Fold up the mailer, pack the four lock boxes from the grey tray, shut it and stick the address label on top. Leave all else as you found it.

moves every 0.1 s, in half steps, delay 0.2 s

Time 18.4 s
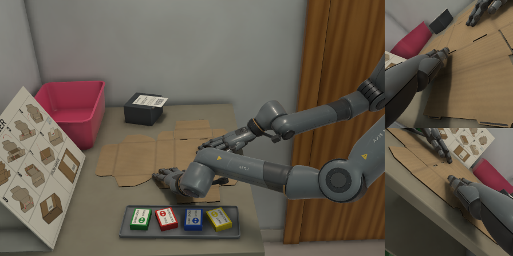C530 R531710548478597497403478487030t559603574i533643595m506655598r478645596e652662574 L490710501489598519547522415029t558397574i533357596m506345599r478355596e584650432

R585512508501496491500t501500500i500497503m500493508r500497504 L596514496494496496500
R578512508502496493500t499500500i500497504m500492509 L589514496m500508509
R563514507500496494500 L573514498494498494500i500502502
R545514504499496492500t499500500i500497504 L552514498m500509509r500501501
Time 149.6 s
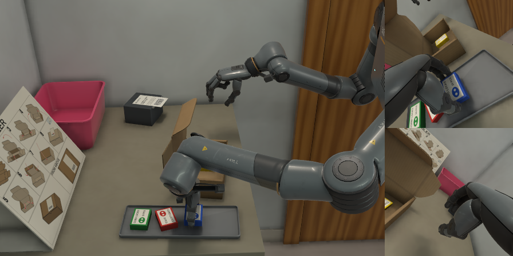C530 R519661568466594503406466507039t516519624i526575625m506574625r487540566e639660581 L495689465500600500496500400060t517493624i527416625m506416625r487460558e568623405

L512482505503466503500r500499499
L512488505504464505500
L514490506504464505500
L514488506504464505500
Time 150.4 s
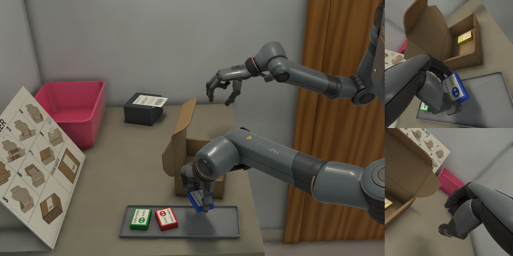C530 R519661568466594503406466507039t516519624i526575625m506574625r487540566e639660582 L500681468493600502542505409060t517493624i527416625m506416625r487458557e581618391

L513492515504464505500
L511492520503464503500
L511492526503464501500
L509492541502464499500
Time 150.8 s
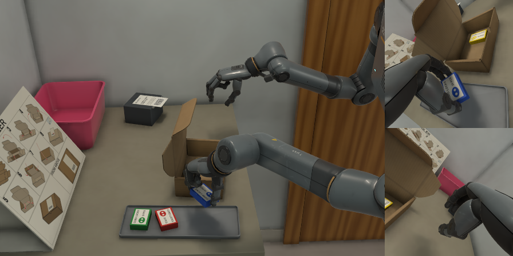C530 R519661568466594503406466507039t516519624i526575625m506574625r487540566e639660582 L503679471488599502567509426060t517493624i527416625m506416625r487458557e588625390

L508494556501464496500
L506496572502466493500
L504500578501466491500
L502500584499466492500
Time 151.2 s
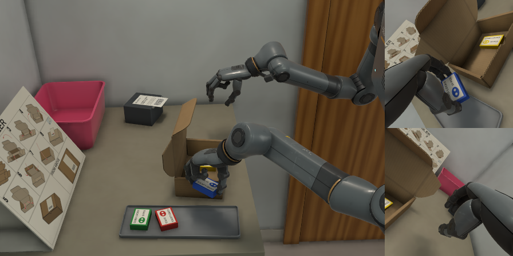C530 R519661568466594503406466507039t516519624i526575625m506574625r487540566e639660581 L505677481490599501584509447060t517493624i527416625m506416625r487458557e587638400

L502500584499466492500e461534586
L503502581502464493500e464526589
L502506577502466493500
L498524558501476496500
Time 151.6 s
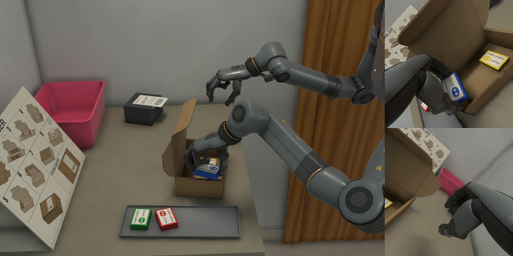C530 R519661568466594503406466507039t516519624i526575625m506574625r487540566e639660581 L506677496496600499595504468060t517493624i527416625m506416625r487458557e581644414

L491546532499486498500
L487564511
L487570498
L492558496502500499500
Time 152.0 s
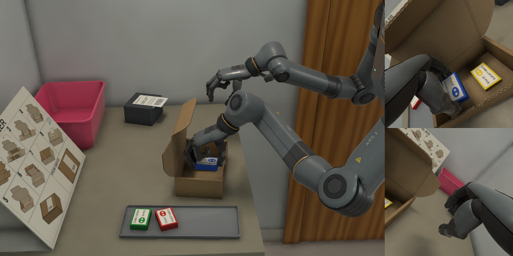C530 R519661569466594503406466507039t516519624i526575625m506574625r487540566e639660581 L505683509500600500599500487060t517493624i527416625m506416625r487458557e577648429

L497538499t501490500i500505500m500504500r500499500
L500518500t500497500i500502500m500501500
L500504500t500501500i500499500m500499500r500501500
Lt500501500i500499500m500499500r500501500
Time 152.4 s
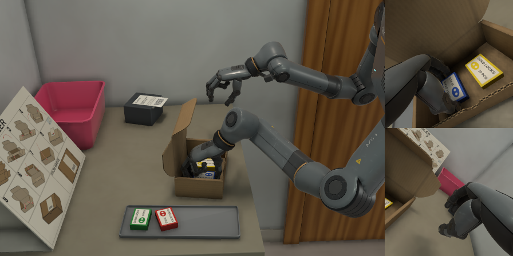C530 R519661568466594503406466507039t516519624i526575625m506574625r487540566e639660581 L503695509500600500599500487060t517493624i527416625m506416625r487458557e579650431

Lt500502500i500498500m500498500
Lt500502500i500497500m500498500
Lt500505500i501494500m500493500r500500502
Lt500506500i501493500m500493500r500501505
Lt500504500r500502506
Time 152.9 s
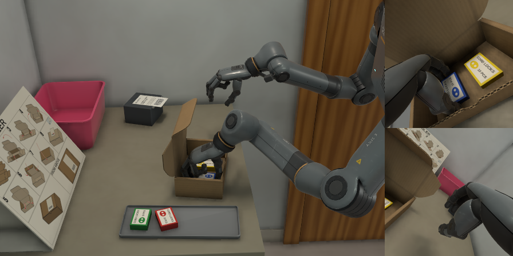C530 R519661568466594503406466507039t516519624i526575625m506574625r487540566e639660581 L503696509500600500599500487066t516496624i527413625m506413625r487458557e579650431

Lr500501506
Lr500500505
hold
Lr500500502
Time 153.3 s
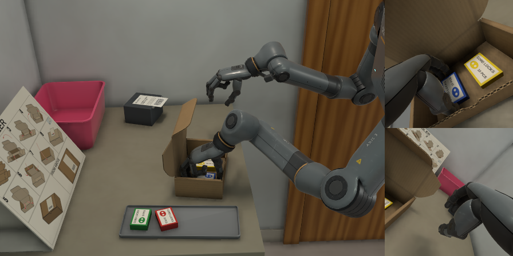C530 R519661568466594503406466507039t516519624i526575625m506574625r487540566e639660581 L503696509500600500599500487078t516501624i528407625m506406625r487460563e579650431

Lr500500501
Lr500500501
L500492500
L502456499e487490494
L505420496500502500500t500502500i500497500m500497500e481484487
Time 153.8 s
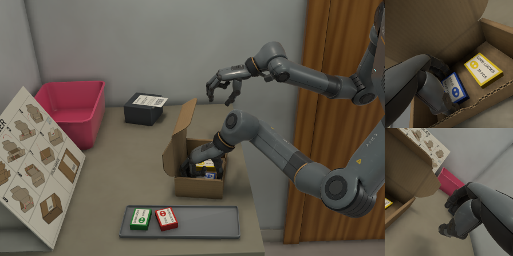C530 R519661568466594503406466507039t516519624i526575625m506574625r487540566e639660581 L503695509500600500599500487078t516501624i528407625m506406625r487460567e579650431

L504416480499508503500e489482472
L504436459499514504500e502484453
L504466429500522506500e520482424
L503490405499530509500e537474400
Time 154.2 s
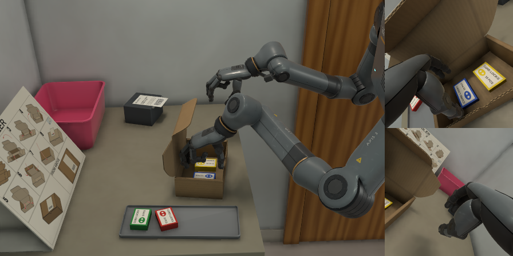C530 R519661569466594503406466507039t516519624i526575625m506574625r487540566e639660581 L504679505498600500598502482082t516503624i528404625m506404625r487460567e577647424

L502500394499534509500
L500502397499534511500
L489504407499534511500
L479508421499534509500
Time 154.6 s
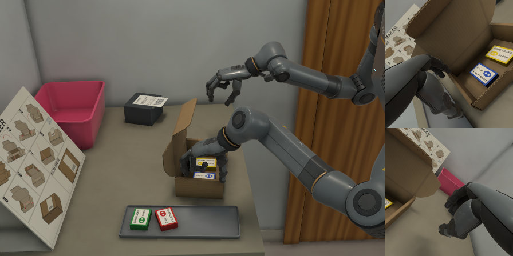C530 R519661568466594503406466507039t516519624i526575625m506574625r487540566e639660582 L504678483491600501591509459082t516503624i528404625m506404625r487460567e586639402

L471508444499534503500
L468508466497534497500
L464508480496536493500
L460510486496536493500
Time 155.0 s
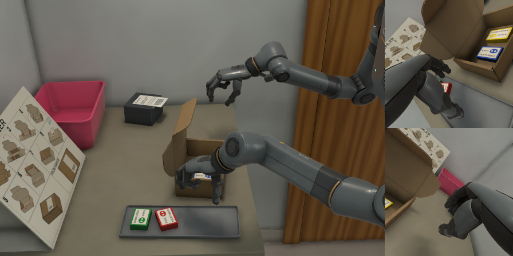C530 R519661568466594503406466507039t516519624i526575625m506574625r487540566e639660581 L499679471488599502578511439082t516503624i528404625m506403625r487460567e589630393

L455510489498534492500
L453512492498534492500
L452512494496536493500
L452512494496536493500
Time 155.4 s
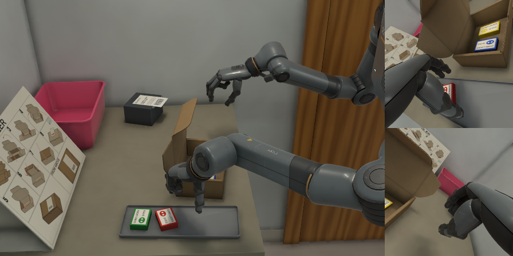C530 R519661568466594503406466507039t516519624i526575625m506574625r487540566e639660581 L489682468494600502558505418082t516503624i528404625m506403625r487460567e575620396

L451510497498536492500
L455510498498534494500
L473504500499522496500
hold
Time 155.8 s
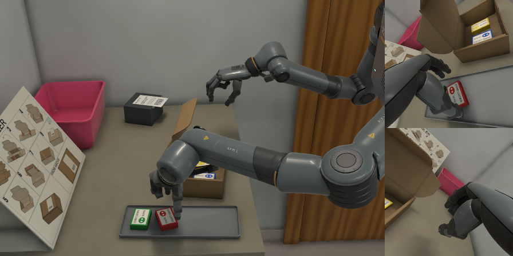C530 R519661568466594503406466507039t516519624i526575625m506574625r487540566e639660581 L480684467499600501537501407082t516503624i528404625m506403625r487460567e566620404

hold
hold
L499500498
hold
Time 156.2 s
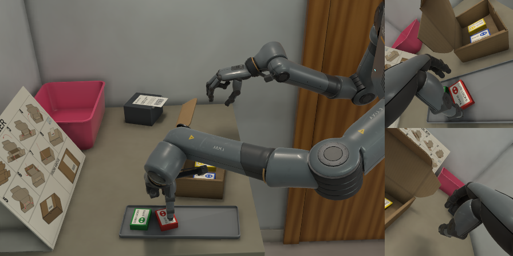C530 R519661568466594503406466507039t516519624i526575625m506574625r487540566e639660581 L478685467501600500531500405082t516503624i528404625m506403625r487460567e562620410

L497514499
L495536497
L495550497498502501500
L498548501
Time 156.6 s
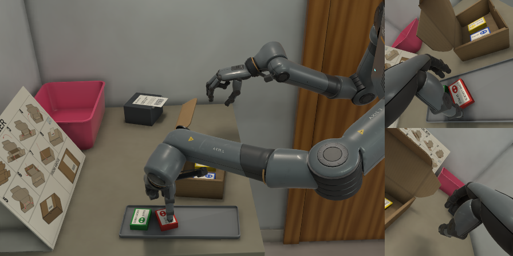C530 R519661568466594503406466507039t516519624i526575625m506574625r487540566e639660581 L477687466500600500531500405082t516503624i528404625m506403625r487460567e562620411

L500532500
L502514499
hold
L500500500
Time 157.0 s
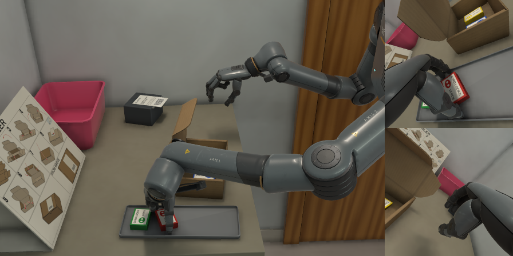C530 R519661568466594503406466507039t516519624i526575625m506574625r487540566e639660581 L476695466500600499530499405082t516503624i528404625m506403625r487460567e561624415

Lt501495500i500504500m500505500
hold
hold
Lt500495500i500504500m500505500
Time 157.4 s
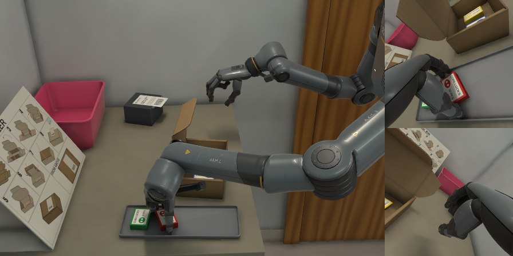C530 R519661568466594503406466507039t516519624i526575625m506574625r487540566e639660581 L476696466500600499530499405076t517499624i528407625m506407625r487460567e561624415

Lt500495500m500505500
Lt500495500i500504500m500505500
Lt500495500i500504500m500505500
Lt500496500i500504500m500505500
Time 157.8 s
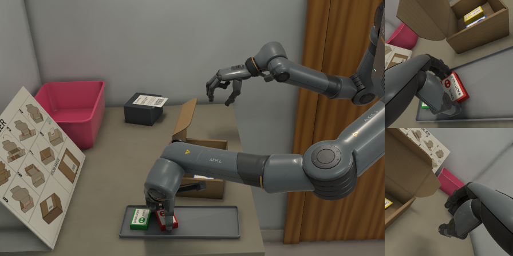C530 R519661568466594503406466507039t516519624i526575625m506574625r487540566e639660581 L476695466500600499530499405067t517495624i527410625m506412625r487460567e561624415

Lt500501500i500504500m500500499
Lt500499500i500499500m500501500
Lt500494500i500501500m500502500r500500499
Lt500488500i500502500m500505500r500500497
Lt500487500i500505500m500506499
Li500505500m500507499r500500497
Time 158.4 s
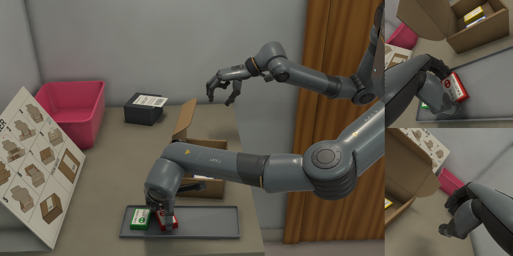C530 R519661568466594503406466507039t516519624i526575625m506574625r487540566e639660581 L476696466500600499530499405064t517494624i527413625m506414625r487460567e561624415

Li500506500m500508499r500500497
Lt501489499r500500497
Lr500500497
Lr500500497
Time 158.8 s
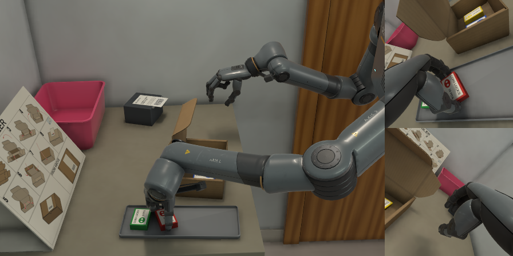C530 R519661568466594503406466507039t516519624i526575625m506574625r487540566e639660581 L476696466500600499530499405061t517491624i527414625m506414625r487460562e561624415

hold
L502484499r500499497e501488489
L503456501e501478479
L509444501501494502500e511478463
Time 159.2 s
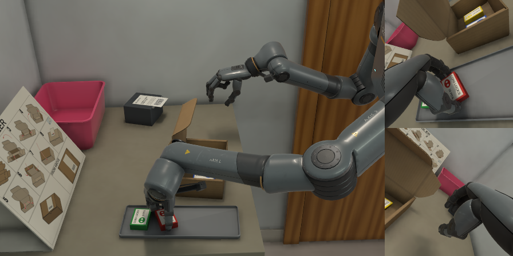C530 R519661568466594503406466507039t516519624i526575625m506574625r487540566e639660581 L476696466500600499530499405061t517491623i527414625m506414625r487460559e561624415

L521452501503484503500
L536468501503476503500t501488500r500499499
L545478502504470505500
L552484504504466507500
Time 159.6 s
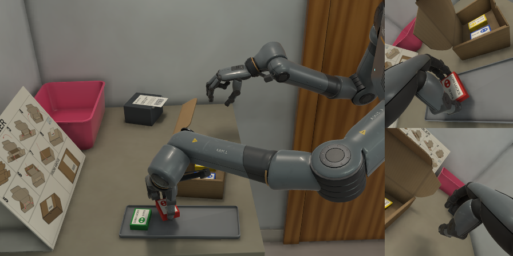C530 R519661568466594503406466507039t516519624i526575625m506574625r487540566e639660581 L479686466499600500536500407061t517491623i527414625m506414625r487459557e564620407

L555486507504464507500
L554486510504466505500
L552486511504466505500
L546486512504464505500
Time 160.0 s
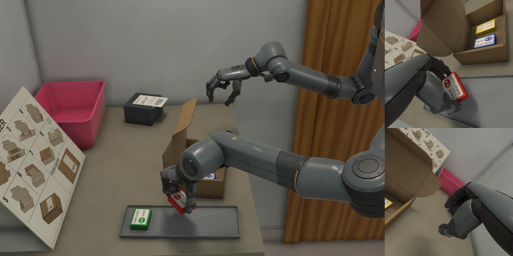C530 R519661568466594503406466507039t516519624i526575625m506574625r487540566e638660581 L491681467493600502560505420061t517491624i527414625m506414625r486458556e577617393

L541488516504464507500
L538490528504468505500
L536490539503470501500
L529492558501472497500
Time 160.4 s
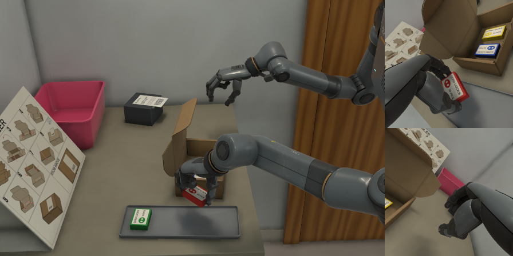C530 R519661568466594503406466507039t516519624i526575625m506574625r487540566e638660582 L499679470489599502576510436061t517491624i527414625m506414625r486458556e585622390

L519496580501476496500
L510500596500478494500
L505500601500478494500e454546586
L505500601500478494500e454536591
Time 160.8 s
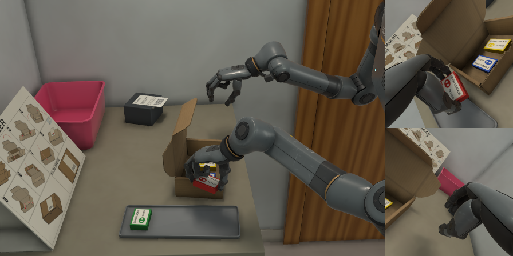C530 R519661568466594503406466507039t516519624i526575625m506574625r487540566e638660581 L506677485490599501589509455061t517491624i527414625m506414625r486458556e583637402

L507500601500478494500
L507502601500480494500
L507500601500480494500
L505504595500480494500
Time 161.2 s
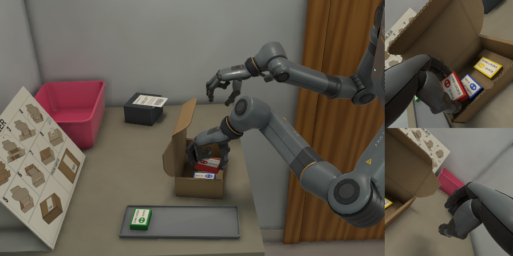C530 R519661568466594503406466507039t516519624i526575625m506574625r487540566e639660581 L507678504495600500595505469061t517491624i527414625m506414625r486458556e576643418

L502514584501482496500
L493532557501486497500e488500561
L486554523
L485558500
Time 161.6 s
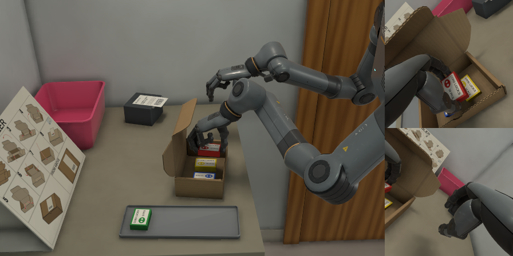C530 R519661569466594503406466507039t516519624i526575625m506574625r487540566e639660581 L508679525499600500599501483061t517491624i527414625m506414625r486458556e571646439

L492546494
L497526497t500494500i500503500m500504500
L500510500t501500500i500501500m500501500
Lt500501500i500499500m500499500
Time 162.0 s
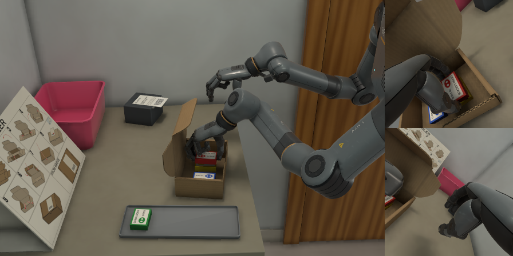C530 R519661568466594503406466507039t516519624i526575625m506574625r487540566e638660581 L506691527500600500599500486061t517491624i527414625m506414625r486458556e571647443

Lt500501500i500498500m500498500
Lt500501500i500497500m500497500
Lt500502500i500497500m500497500
Lt500507500i501494500m500494500r500501504
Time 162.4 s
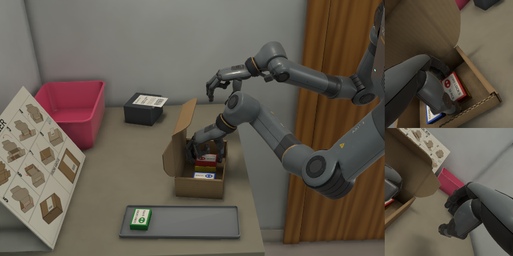C530 R519661568466594503406466507039t516519624i526575625m506574625r487540566e638660581 L506691527500600500599500486064t517494624i527413625m506413625r486458556e571647443

Lt500506500i500496500r500502506
Lr500502508
hold
Lr500500504
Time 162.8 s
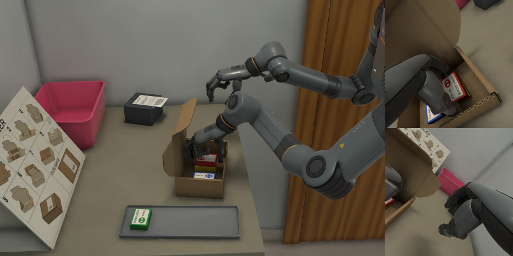C530 R519661568466594503406466507039t516519624i526575625m506574625r487540566e639660582 L506691527500600500599500486076t517499624i528407625m506407625r487459561e571647443

hold
Lr500500502
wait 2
L502460499
L504424492t500498500i500502500m500502500
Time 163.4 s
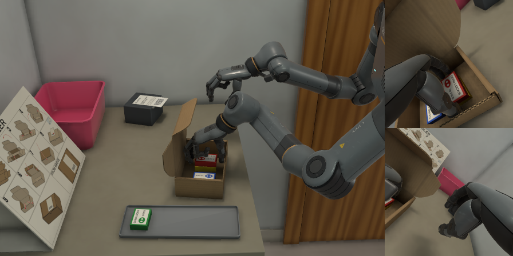C530 R519661568466594503406466507039t516519624i526575625m506574625r487540566e639660582 L506691527500600500599500486077t517500624i528407625m506406625r487460566e571647443

L503432470t500496500i500504500m500505500
L502462442499500503500t500496500e504494448
L499484420500500506500t500496500i500504500m500505500e515498428
L496496409502500506500t499500500i500499500m500500499e526500418
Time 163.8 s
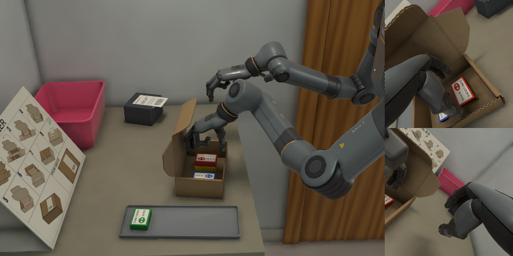C530 R519661569466594503406466507039t516519624i526575625m506574625r487540566e639660581 L506679523499600500599501486072t517498624i528409625m506409625r487460567e571645437

L496500403502498506500t500496500i500502500m500502499r500500499e534498417
L496500403502498506500t500499500m500501500r500500501e537492419
L496500404500498506500t500498500i500501500r500500499e539488420
L496500404500500506500t500493500i500503500m500504500r500500498
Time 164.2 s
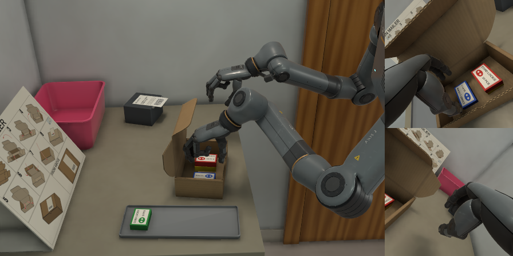C530 R519661568466594503406466507039t516519624i526575625m506574625r487540566e639660581 L505678506495600501599505487068t517496624i527411625m506411624r487460567e575645423

L495502405500500506500t500499500i500501500m500501500r500499500
L491504408500498506500t500495500i500503500m500503500r500500499
L479504421t500502500i500500499m500499500r500500502
L463506438501500502500t500502500i500500499
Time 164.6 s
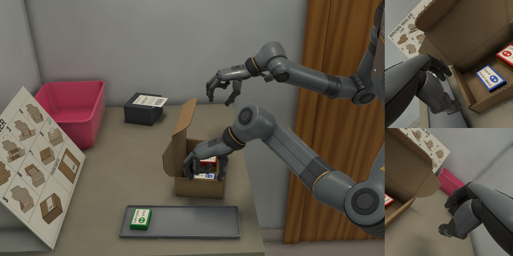C530 R519661568466594503406466507039t516519624i526575625m506574625r487540566e639660581 L504678485490599502599510487060t517491624i527414625m506415624r487460565e585642407

L444510457499498498500i500499500m500498500r500500501e484480490
L428514471498498494500
L413514484499498492500
L405516493499498492500
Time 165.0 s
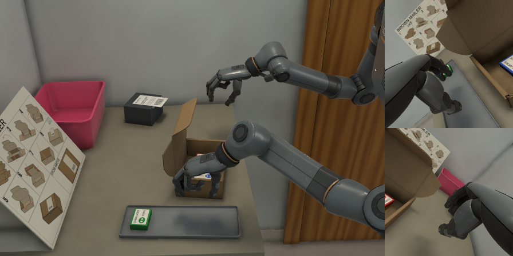C530 R519661568466594503406466507039t516519624i526575625m506574625r487540566e639660581 L495680470489599501599511488062t517492624i527414624m506414624r487460567e584636401

L404516495498498492500
L405516497498500492500
L405516497499500492500
L411514497500498494500
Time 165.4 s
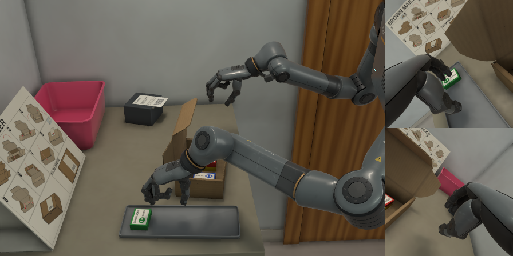C530 R519661568466594503406466507039t516519624i526575625m506574625r487540566e639660581 L477683468495600501599505489062t517493624i527414625m506413624r487460567e575635409

L445508499
hold
hold
L501498497
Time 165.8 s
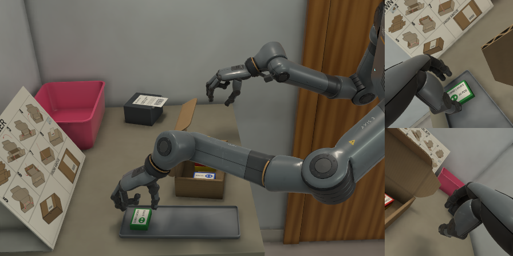C530 R519661569466594503406466507039t516519624i526575625m506574625r487540566e639660581 L460686467500600500599500490062t517493624i527414625m506413624r487460567e563631421

hold
L500504500
L503524497
L508546493
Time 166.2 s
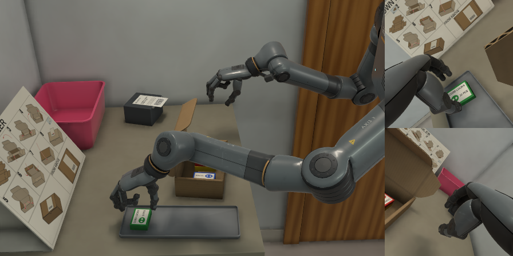C530 R519661568466594503406466507039t516519624i526575625m506574625r487540566e639660581 L460686467500600500599500490062t517493624i527414625m506413624r487460567e563631421

L506550494499498498500
L502540499
L501522502
hold
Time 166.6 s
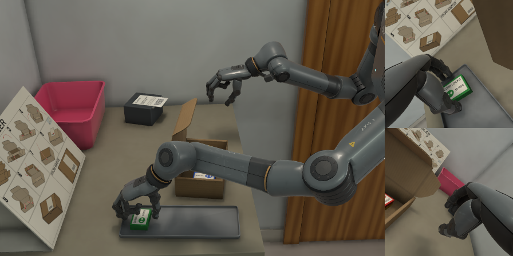C530 R519661568466594503406466507039t516519624i526575625m506574625r487540566e639660581 L461694466500600500600500491062t517493624i527414625m506413624r487460567e564634423

hold
Lt500498500i500503500m500503500
Lt500496500i500505500m500505500
hold
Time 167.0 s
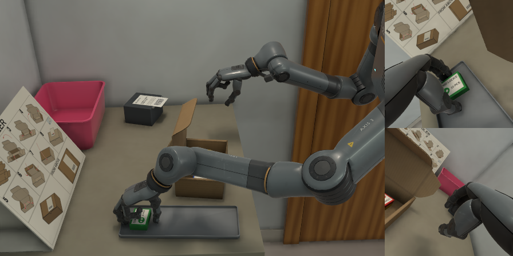C530 R519661568466594503406466507039t516519624i526575625m506574625r487540566e639660581 L461696466501600500600499491062t517493624i527414625m506414624r487460567e565634424

Lt500496500i500505500m500505500
Lt500496500i500505500m500505500
Lt500496500i500505500m500505500
Lt500496500i500505500m500505500
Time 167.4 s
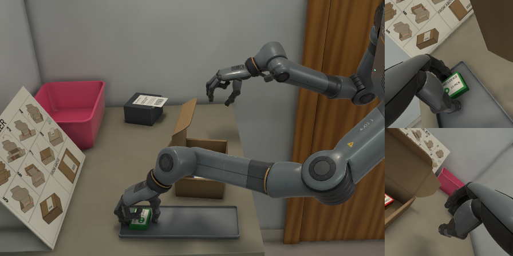C530 R519661568466594503406466507039t516519624i526575625m506574625r487540566e639660581 L461697466501600500600499491054t517489624i527419625m506419624r487460567e565634424

Lt500496500i500505500m500505500
Lt500496500i500505500m500505500
Lt500500499i500501500m500501500
Lt500495499i500501499m500501499r500500499
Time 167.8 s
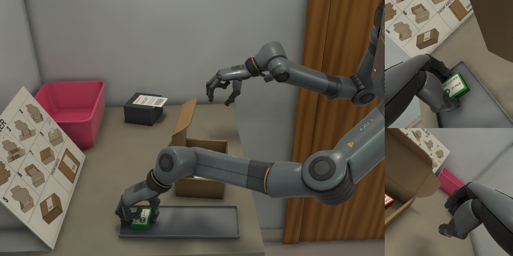C530 R519661568466594503406466507039t516519624i526575625m506574625r487540566e639660581 L461696466501600500600499491044t517485624i526424625m506425625r487460567e565634424

Lt501490499i500503499m500503499r500500497
Lt501487499i500505499m500505499
Lm500505499r500500497
Lt501488498i499507499m500507498r500500497
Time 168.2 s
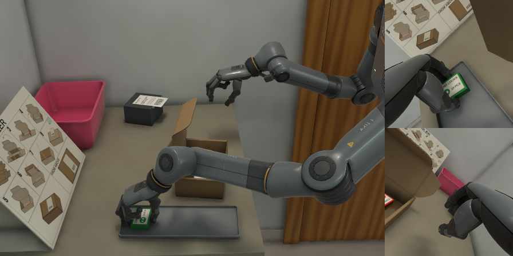C530 R519661568466594503406466507039t516519624i526575625m506574625r487540566e639660581 L461696466501600500600499491042t517484623i526425624m506425624r487460566e565634424

Lr500500497
Lr500500497
L500494500m500506499r500500497e498494494
L502470499e497488484
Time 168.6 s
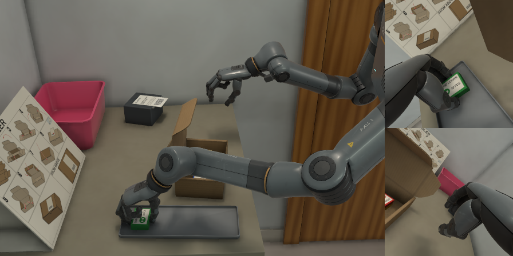C530 R519661568466594503406466507039t516519624i526575625m506574625r487540566e639660581 L461696466501600500600499491041t517483623i526426624m506426624r487459561e565634424

L508446499501500502500r500499497e502486472
L534444502501502504500
L563456505500502506500
L586468506500500506500
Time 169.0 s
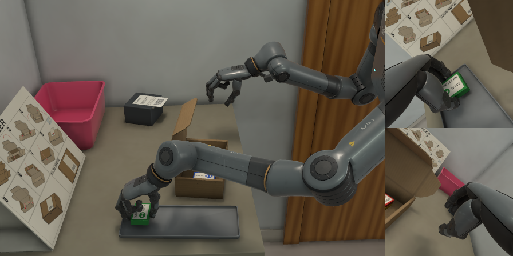C530 R519661568466594503406466507039t516519624i526575625m506574625r487540566e639660581 L462689466499600500600501491041t517483623i526426624m506426624r487459558e566632418

L599476506502502508500r500499499
L606480508502502508500
L604480509501502508500
L597482515501502508500e556504459
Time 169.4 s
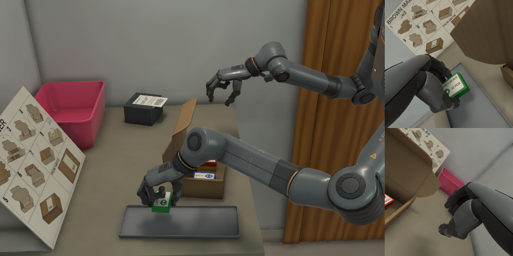C530 R519661568466594503406466507039t516519624i526575625m506574625r487540566e639660582 L478682467494600501599506489041t517483623i526426624m506426625r487458557e576635408

L588484526500502506500
L569488545
L546494563501502496500
L523498585499502490500
